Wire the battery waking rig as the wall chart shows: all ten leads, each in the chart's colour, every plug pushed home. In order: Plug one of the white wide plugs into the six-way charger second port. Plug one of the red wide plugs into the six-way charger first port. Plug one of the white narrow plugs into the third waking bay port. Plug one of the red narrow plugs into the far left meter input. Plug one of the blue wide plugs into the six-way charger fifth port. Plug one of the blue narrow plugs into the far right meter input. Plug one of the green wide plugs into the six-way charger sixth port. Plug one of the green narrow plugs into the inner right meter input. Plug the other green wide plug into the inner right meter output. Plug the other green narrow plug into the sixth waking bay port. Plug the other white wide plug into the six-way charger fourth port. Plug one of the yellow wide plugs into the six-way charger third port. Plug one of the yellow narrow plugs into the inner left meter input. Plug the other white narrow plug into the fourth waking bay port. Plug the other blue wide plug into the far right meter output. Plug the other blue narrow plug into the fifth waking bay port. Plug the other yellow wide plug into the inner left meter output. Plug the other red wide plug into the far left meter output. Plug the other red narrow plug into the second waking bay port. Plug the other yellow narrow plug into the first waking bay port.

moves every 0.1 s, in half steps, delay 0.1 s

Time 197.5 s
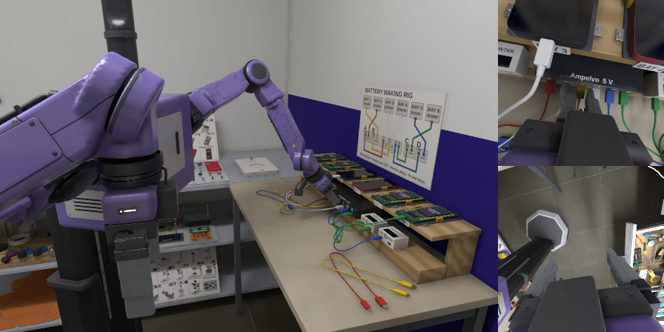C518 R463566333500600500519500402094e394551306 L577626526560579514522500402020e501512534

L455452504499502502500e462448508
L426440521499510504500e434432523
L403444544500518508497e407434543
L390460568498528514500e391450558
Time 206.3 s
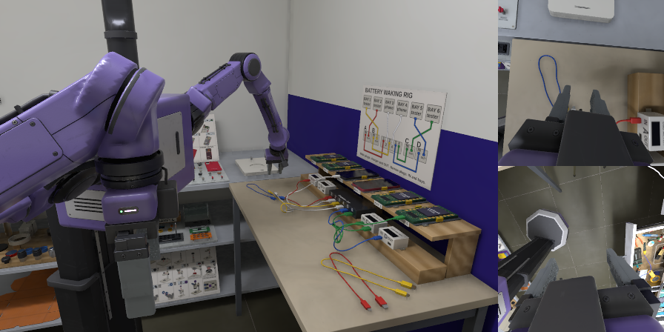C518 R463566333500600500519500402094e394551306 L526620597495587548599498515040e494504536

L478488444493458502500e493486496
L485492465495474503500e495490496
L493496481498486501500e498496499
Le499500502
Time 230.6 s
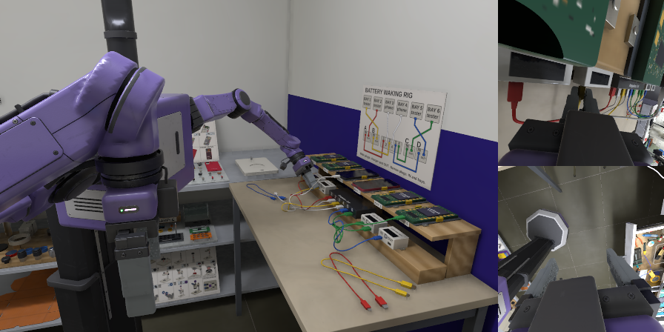C518 R463566334500600500520500402094e394551306 L567629567545577454519442421014e486537555

L509496496
L509496498
L509494498
hold
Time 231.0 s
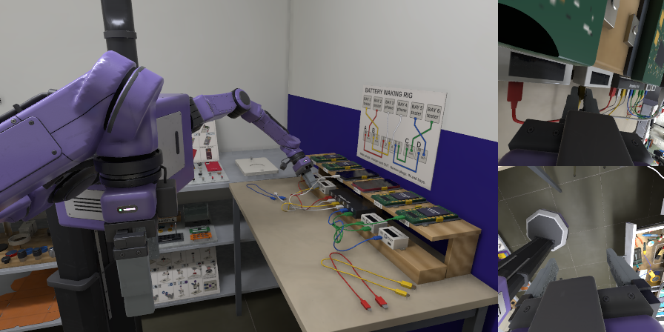C518 R463566333500600500520500402094e394551306 L567629567544577454519442421014e486537555

L508492500
L508490500
L508490502
L508488502
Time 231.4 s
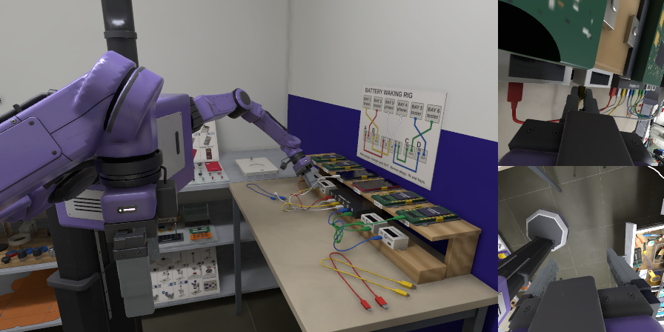C518 R463566333500600500519500402094e394551306 L567629567544577454519442421014e486537555

L507484504
L507482504
hold
L510490503502498494500
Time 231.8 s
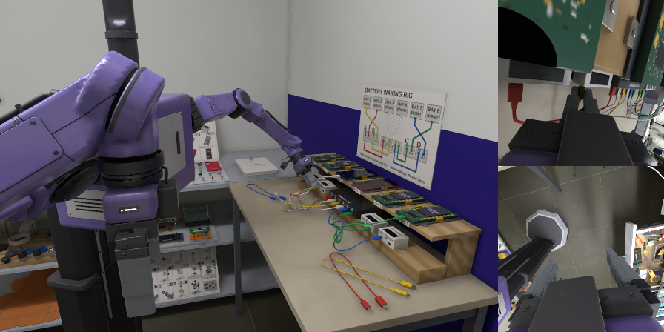C518 R463566333500600500519500402094e394551306 L567628567543578454519442420014e486537555

L508496500504498495500
L508500500505498495500
L508500500505498497500
L508500502505500497500
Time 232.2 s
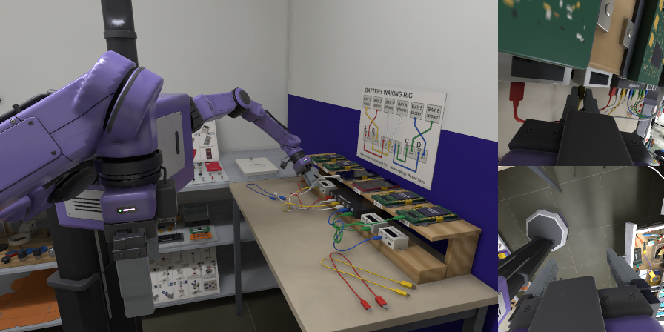C518 R463566333500600500519500402094e394551306 L567628567544578455519443420014e486536555

L510500503504500499500
L508500502
hold
hold
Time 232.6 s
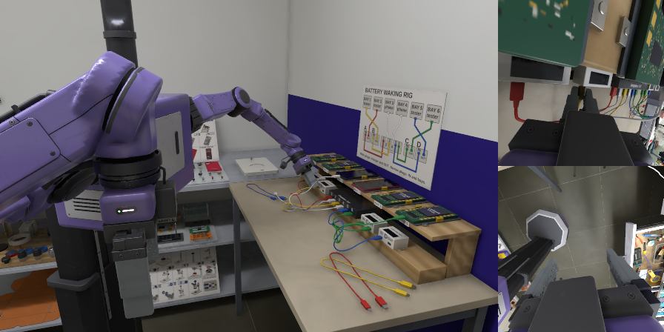C518 R462566333500600500519500402094e394551306 L567628568544579457518445418014e486536555

hold
hold
L506498500
hold
L508496500
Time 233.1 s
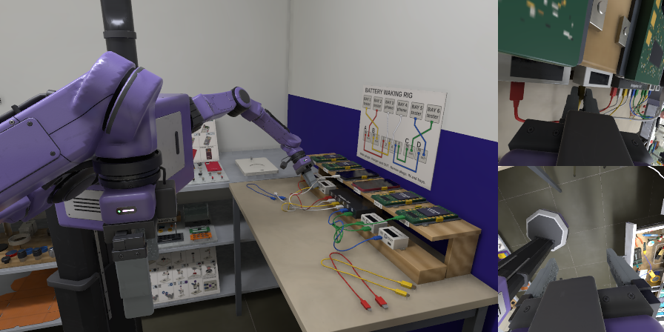C518 R463566333500600500519500402094e394551306 L567628567544579457518446418014e486536555

L509494498
L507492498
L507492496
L508490494
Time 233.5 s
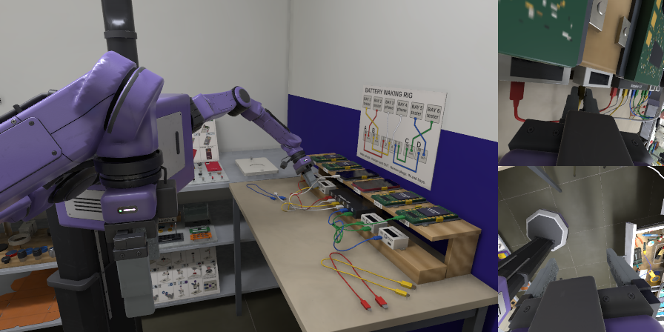C518 R463566333500600500519500402094e394551306 L567628567543580457519446418014e486535555

L510488492
L511488491
R501502498 L509486490
hold
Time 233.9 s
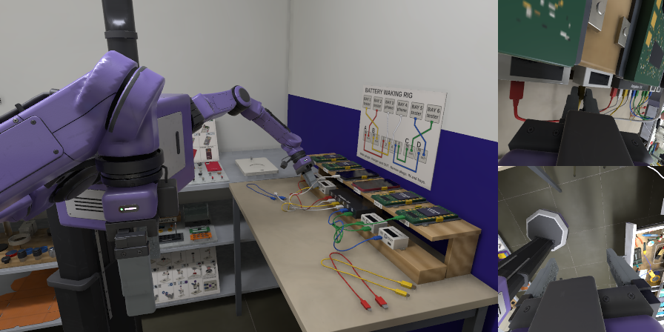C518 R463566334500600500519500402094e394551306 L567628567543580458520446418014e486534555

hold
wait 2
L502492492499500498500
L505488489499502496510
L505488489497502495504
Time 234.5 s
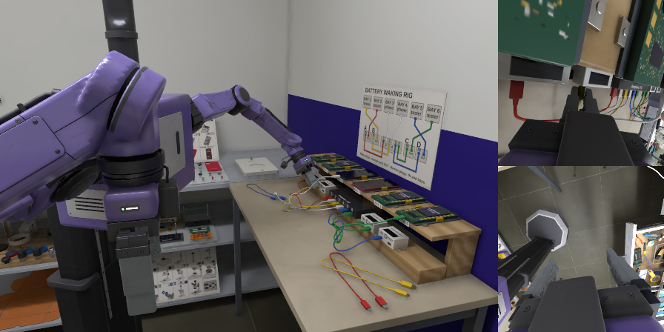C518 R463566334500600500519500402094e394551306 L567628567543580458521447418014e485534555

L505488489
hold
L501500498499500498500
L496502499
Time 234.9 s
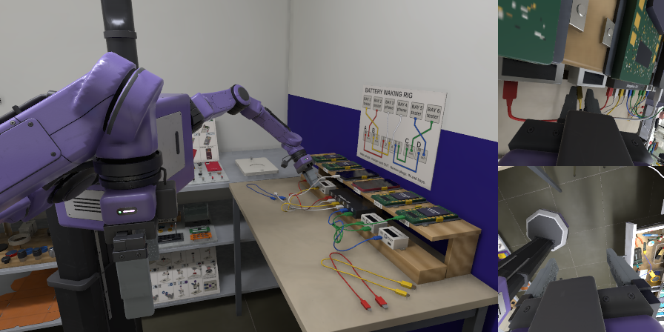C518 R463566333500600500519500402094e394551306 L568626566544579457519445418018e485534555

R502500501 L492500498
hold
hold
L498500499
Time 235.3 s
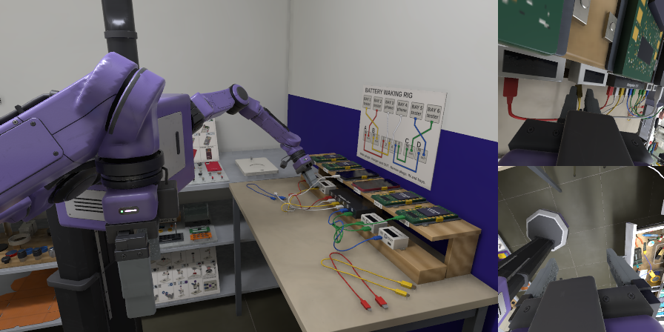C518 R463566333500600500519500402094e394551306 L567626566545579457519445418018e484533556

hold
L500500500500500500482
hold
hold
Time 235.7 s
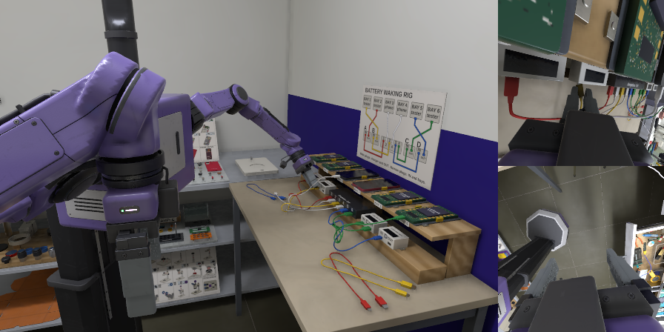C518 R463566334500600500519500402094e394551306 L567627566545579457519445418000e484533556

R499500498 L501500496
hold
hold
hold
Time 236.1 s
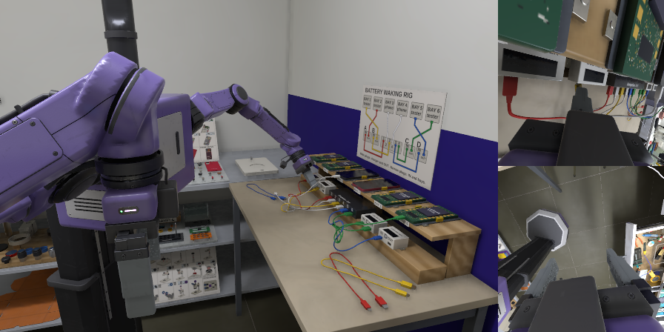C518 R463566333500600500519500402094e394551306 L567626566545579457519445418000e483533556

L504500501
L506500502
L510500503
L514500502
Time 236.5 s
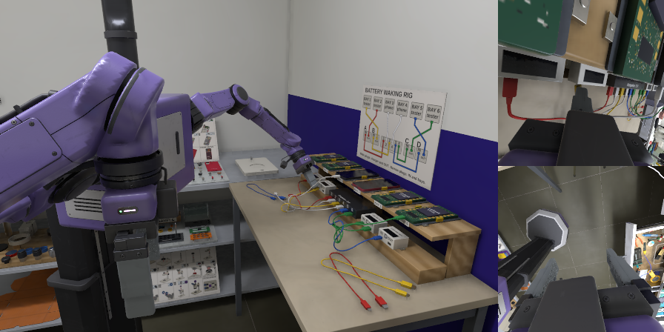C518 R463566333500600500519500402094e394551306 L568626566545579457519445418000e484533556

L514500504
L514500502
hold
hold
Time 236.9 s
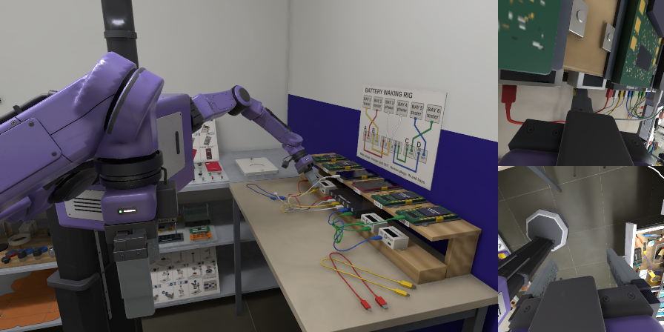C518 R463566333500600500519500402094e394551306 L569626566544579457518445418000e486535555

hold
hold
L504500501
L500500500
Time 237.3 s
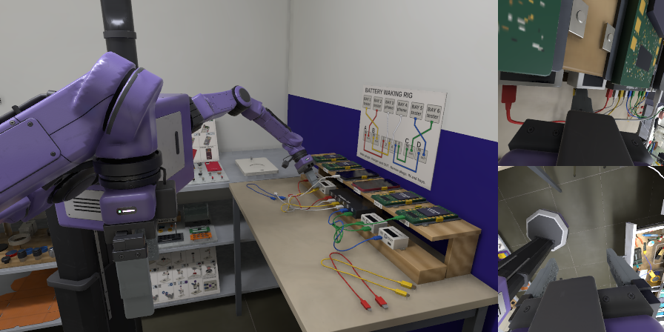C518 R463566333500600500519500402094e394551306 L569626566544579457518445418000e486535555

hold
hold
L500500500
hold
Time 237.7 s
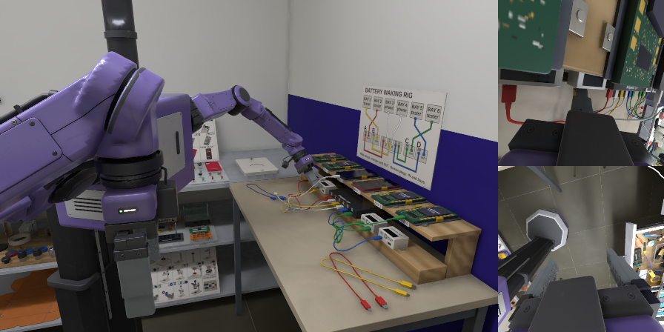C518 R463566333500600500519500402094e394551306 L569626566545579457519445418000e486534555

hold
hold
R502500501 L496492501
L494484500502500501527
L492484500511494497500
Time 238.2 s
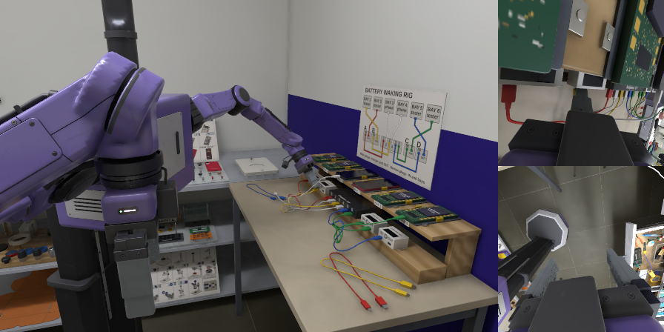C518 R463566333500600500519500402094e394551306 L569626566545579457519445418000e485534555

L492488498522488494500
L493492496541478488500
L492494500554472486500
L491494502560470485500
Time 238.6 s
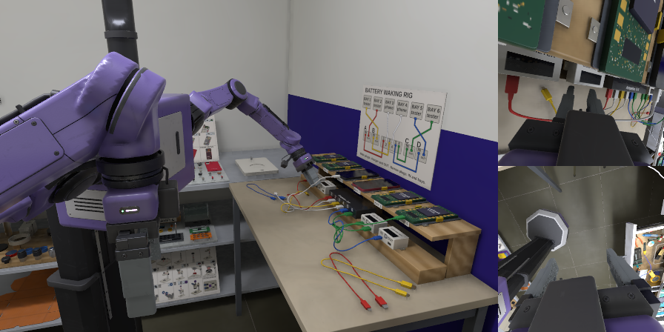C518 R463566333500600500519500402094e394551306 L568624566549581468522453414027e482527556

L488494505559472487500
L491492504551478489500
L491494504539486492500
L496496501524492494500
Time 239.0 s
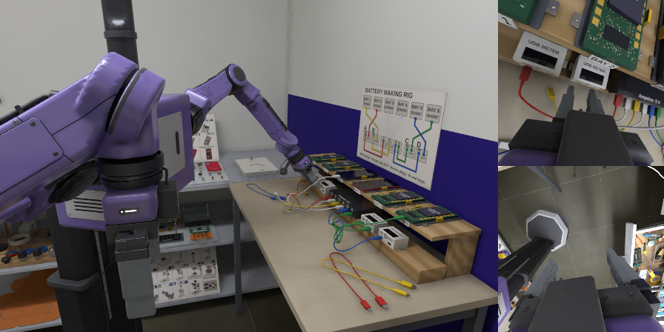C518 R463566333500600500519500402094e394551306 L567623566558581503533480408027e482515552

hold
R498498499
hold
hold
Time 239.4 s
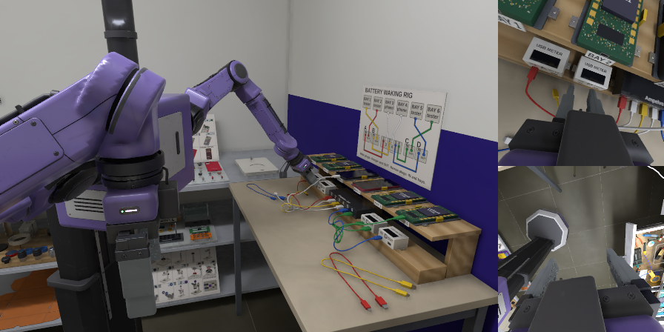C518 R463566333500600500519500402094e394551306 L566623566560579514536489407027e483512550

hold
L487502501507498512496
L474506505515496527500
R500502500 L469516516529490545500
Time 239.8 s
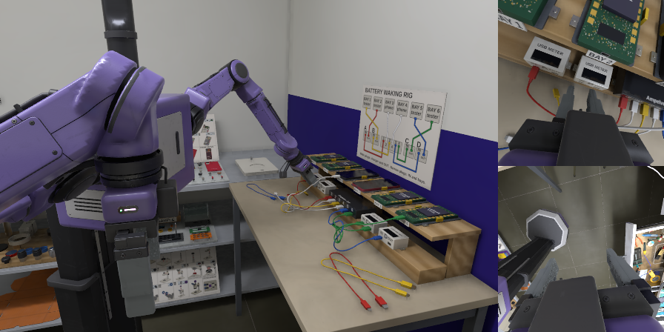C518 R463566333500600500519500402094e394551306 L565623566557581515536492407023e484512549

L474526526536486557500
L486534527537484562500
L498536524534484559500
L501532519527484547500
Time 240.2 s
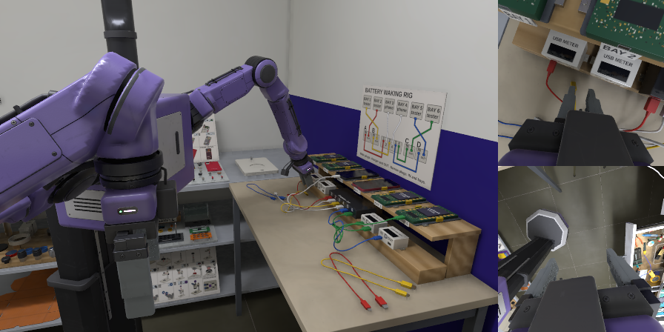C518 R463566333500600500519500402094e394551306 L561627571529589534541520411023e507508522

L502526517522488535500
L501516513513492520500
L500508506508496510500
hold
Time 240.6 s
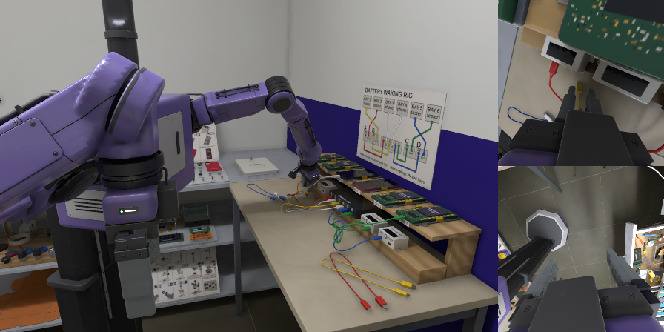C518 R463566333500600500519500402094e394551306 L561631574510589545541538417023e519525499

hold
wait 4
L498500501
hold
hold
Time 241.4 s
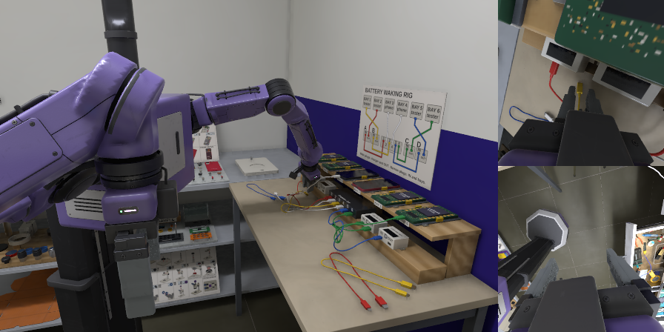C518 R463566333500600500519500402094e394551306 L561631574509588546541539418023e519526498

hold
L502516509
L504532518502498501500
L504542522
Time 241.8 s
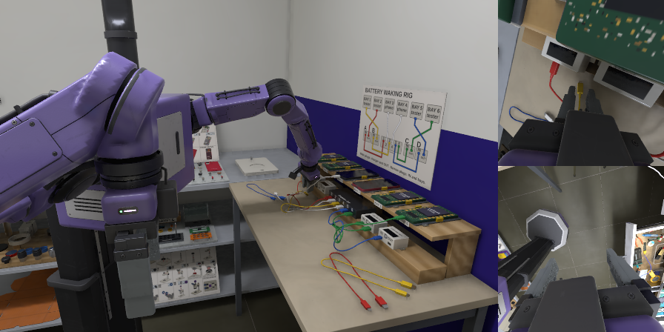C518 R463566333500600500519500402094e394551306 L561632575509588546541539418023e519527498

L502540521501496502500
L500526515
hold
L499502502
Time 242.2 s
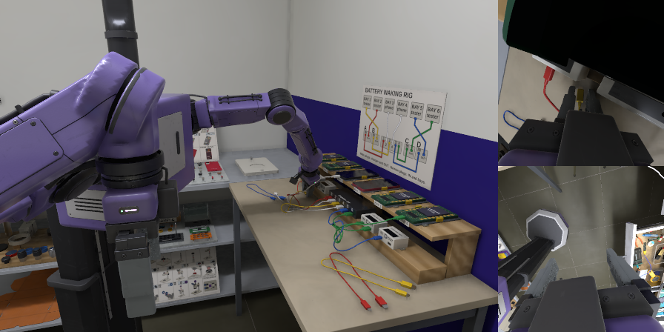C518 R463566333500600500519500402094e394551306 L561638578507588547542540419023e520534501

hold
L500500500500502500477
hold
hold
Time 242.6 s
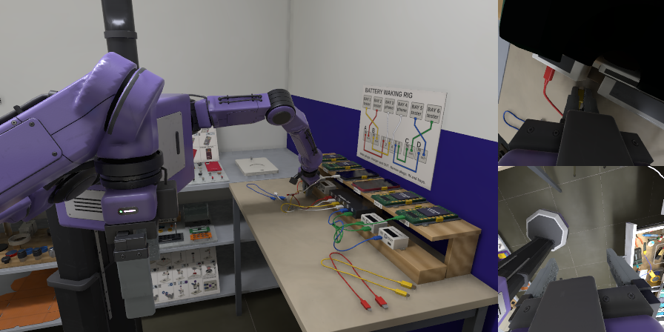C518 R463566333500600500519500402094e394551306 L561638578507588547542540419012e520534501

hold
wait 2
L498484499500502494500
L496466499500508485500
L493454496496520470500
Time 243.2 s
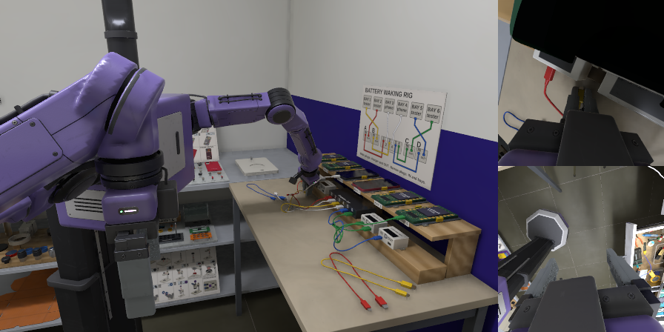C518 R463566333500600500519500402094e394551306 L561637578509588547542539418012e520534501

L490454491494530455500
L493462481493536442500
L500470471489540433500
L510478461486540428500
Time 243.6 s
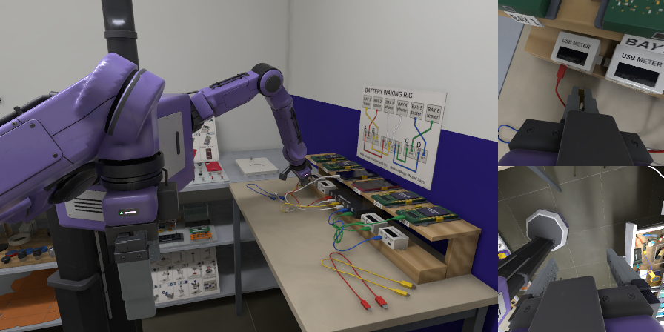C518 R463566333500600500519500402094e394551306 L559630578536583541537528411012e511514519

L517484451485538425500e311558701
L521490446484532429500e361580632
L521494446485526440500e415576576
L524498459487518457500e458556538
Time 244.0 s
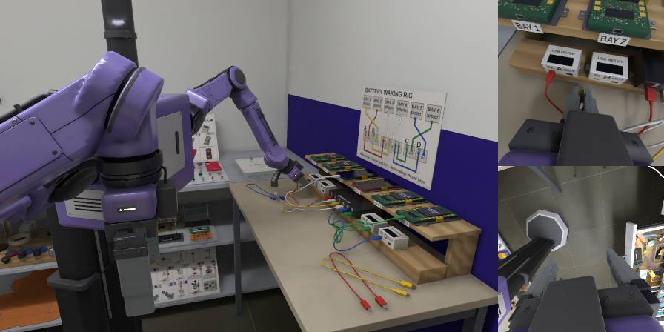C518 R463566334500600500519500402094e394551306 L561626571572564525526509404012e482517553

L523502475490510475500
L517502490495506486500
L509502498
L501500502
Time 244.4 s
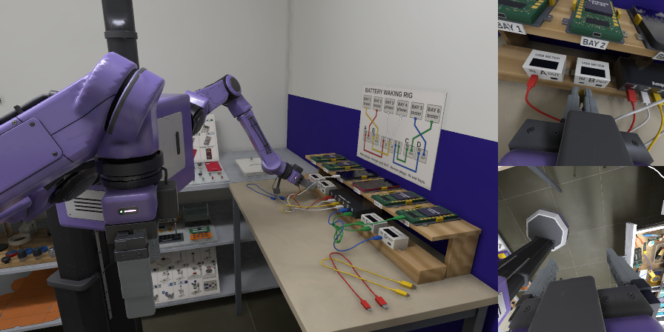C518 R463566333500600500519500402094e394551306 L565627567583553517520500402012e477525558

R500500500 L499500502500500500500
hold
hold
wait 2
L506500500
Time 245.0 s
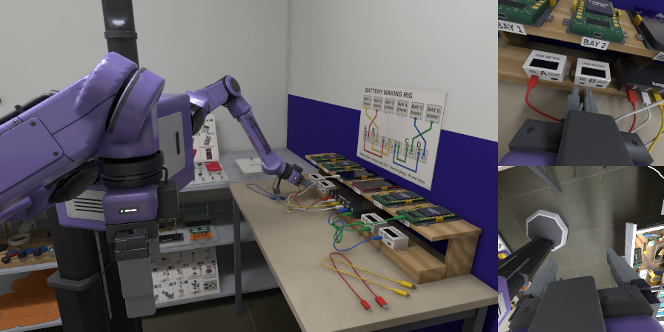C518 R463566333500600500519500402094e394551306 L565627567583553517520500402012e476525558

L512500501e509502496
L516500502e512502495
L514500502e514500493
L512500501e514500493
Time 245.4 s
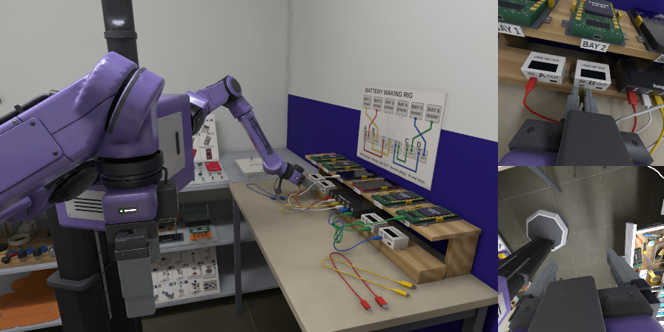C518 R463566333500600500519500402094e394551306 L567627567583553517520500402012e477526558

L510500501e514500493
hold
L506498502
hold
